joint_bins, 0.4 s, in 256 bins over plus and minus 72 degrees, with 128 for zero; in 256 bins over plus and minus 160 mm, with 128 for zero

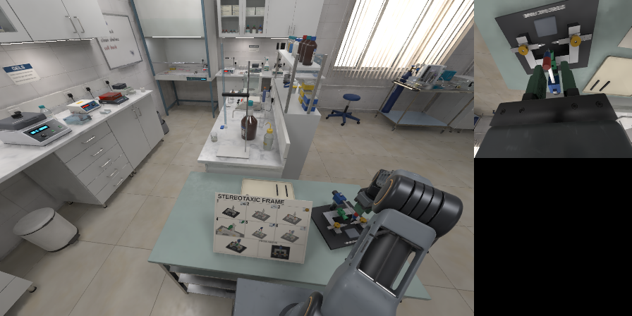R joints 37 44 81 0 55 -55, 494 -326 204, 0 -1 -100, -32 95 -1, 28. Torso joints 592. Base. Camera 25 177 830, 77 10 -63, 13 -99 0

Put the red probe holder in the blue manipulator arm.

128 105 154 128 125 128 152 128 128 128 128
